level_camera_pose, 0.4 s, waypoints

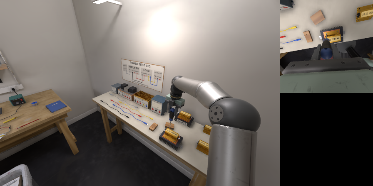R 223 457 566, -1 100 -1, 69 0 -72, 31. Base. Camera 684, 0 47 88, 100 0 0
R556614392499600499569500428031 B500500500

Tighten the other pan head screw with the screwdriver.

R555615392500600498600500494022
